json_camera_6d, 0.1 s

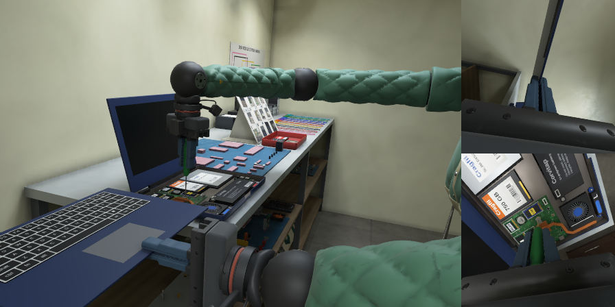R -113 23 894, -5 97 24, 76 19 -62, 17. L -113 136 501, -93 -13 35, 5 -97 -23, 3. Base. Camera 343, 6 -97 -23
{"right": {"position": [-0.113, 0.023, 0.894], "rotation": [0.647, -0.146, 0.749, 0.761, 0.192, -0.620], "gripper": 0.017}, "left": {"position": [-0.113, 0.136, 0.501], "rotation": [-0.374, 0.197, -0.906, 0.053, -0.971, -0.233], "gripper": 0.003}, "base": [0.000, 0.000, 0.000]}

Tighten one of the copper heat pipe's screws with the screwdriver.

{"right": {"position": [-0.112, 0.025, 0.893], "rotation": [0.934, -0.032, 0.357, 0.354, 0.234, -0.905], "gripper": 0.000}, "left": {"position": [-0.113, 0.136, 0.501], "rotation": [-0.374, 0.197, -0.906, 0.062, -0.970, -0.237], "gripper": 0.000}, "base": [0.000, 0.000, 0.000]}
